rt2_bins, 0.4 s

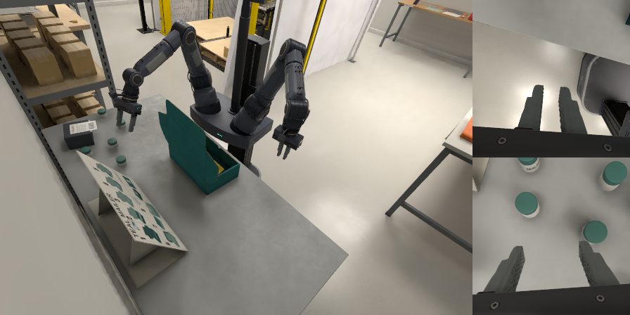R 606 -156 143, 44 8 -89, 18 -98 0, 62. L 295 493 181, 0 0 -100, 1 -100 0, 18. Base. Camera 1066 756 885, -61 -39 -69, -61 78 10

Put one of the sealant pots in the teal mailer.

0 182 153 115 129 128 132 110 128 128 128 128 128 128 214 128 128 128
